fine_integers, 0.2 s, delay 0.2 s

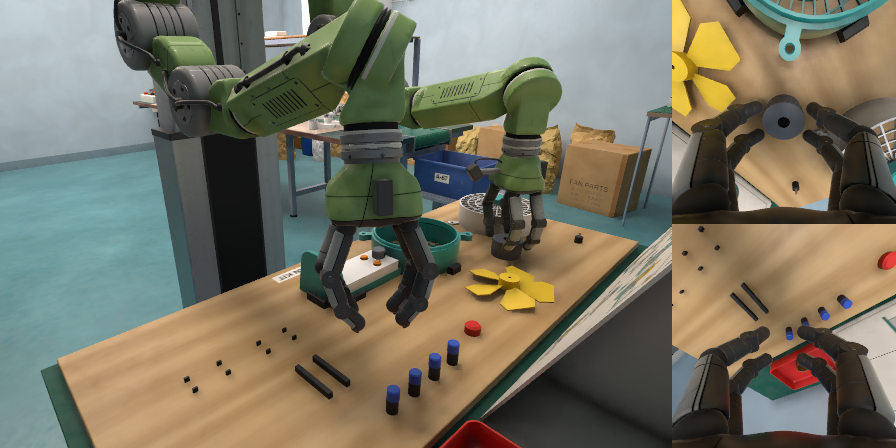R 601 -201 111, 17 -12 -98, 56 83 0, 30, tips 18 -23 147, 18 23 147, -18 23 146, -18 -23 147. L 537 214 48, 0 0 -100, -83 57 0, 48, tips 19 32 147, 18 -32 147, -18 -32 146, -18 32 147. Base. Camera 853 -475 351, -70 61 -37, 67 75 -2
60108,-20072,11094,8649,28085,-887,2976,1809,-2288,14660,1842,2287,14653,-1842,2295,14641,-1842,-2286,14687,53671,21389,4819,-14639,27771,-3,4811,1863,3228,14701,1842,-3183,14681,-1842,-3150,14635,-1842,3173,14651,0,0,0

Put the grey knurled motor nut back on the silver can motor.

60128,-20059,11086,8650,28086,-885,2974,1810,-2250,14620,1842,2323,14662,-1842,2331,14650,-1842,-2257,14694,53622,21406,3947,-14644,27780,4,3120,1863,2206,14703,1842,-2344,14683,-1842,-2439,14636,-1842,2379,14652,8,14,2
